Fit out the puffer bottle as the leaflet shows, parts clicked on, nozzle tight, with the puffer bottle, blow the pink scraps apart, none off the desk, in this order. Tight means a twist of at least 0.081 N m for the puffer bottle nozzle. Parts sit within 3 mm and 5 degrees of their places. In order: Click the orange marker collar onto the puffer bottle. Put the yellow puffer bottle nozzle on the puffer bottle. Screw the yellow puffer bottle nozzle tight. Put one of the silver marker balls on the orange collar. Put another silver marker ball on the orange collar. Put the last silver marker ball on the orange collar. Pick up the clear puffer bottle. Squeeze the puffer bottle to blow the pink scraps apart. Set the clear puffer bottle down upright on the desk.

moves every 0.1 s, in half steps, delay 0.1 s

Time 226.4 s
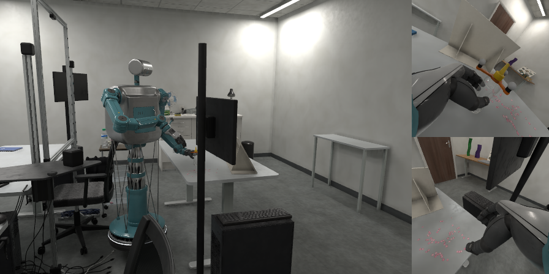C510 R458596749537584540561510421062t515508625i524585626m507585625e368555703 L480638821524527407403499474026t514469624i523428625m506428625e395582884

hold
hold
L502502499501500502500
L502504499503500503500
L502506499504500502500
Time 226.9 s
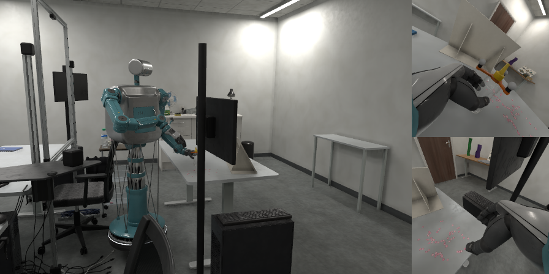C510 R458596749537584540561510421062t515508625i524585626m507585625e368555703 L480638821524528407403498474026t514469624i523428625m506428625e395582884

L502508499
L502508499
L500504500
hold
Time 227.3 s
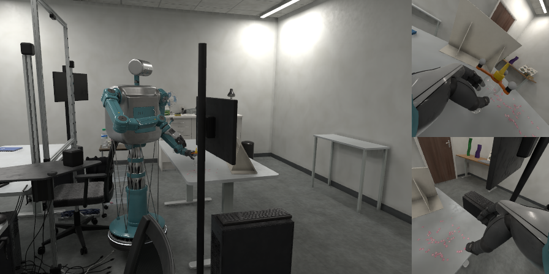C510 R458596749537584540561510421062t515508625i524585626m507585625e368555703 L480639821524529407403499474026t514469624i523428625m506428625e396582884

hold
Lt500495499i499503500m500502500
Lt499500500i500501500m500501500
Lt500501500i500499500m500499500
Lt500500499i500499499m500499499
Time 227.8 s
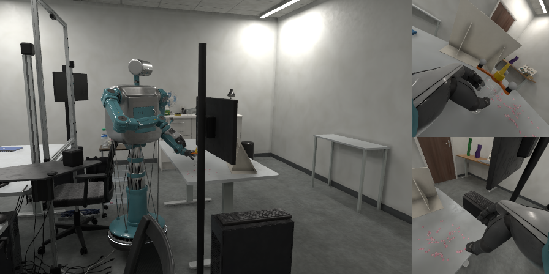C510 R458596749537584540561510421062t515508625i524585626m507585625e368555703 L480639821524529407403499474033t514474624i524425626m507426626e396582884

Lt500499499i500499499m500499499
Lt500499500i500499500m500499500
Lt500509500i500493500m500493500
Lt500518500i500487500m499486500
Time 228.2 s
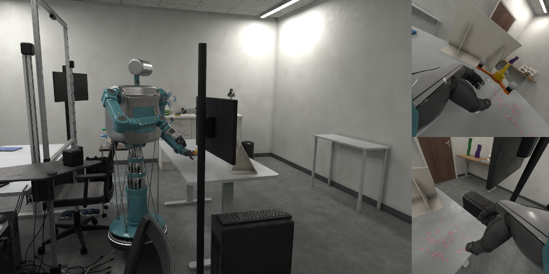C510 R458596749537584540561510421062t515508625i524585626m507585625e368555703 L480639821524529407403498474041t515477624i524421625m507422625e396582884

Lt500524499i499482499m499481499
Lt500514500i500491500m500491500
Lt500504500i501500500m501500500
Li500505500m500504500
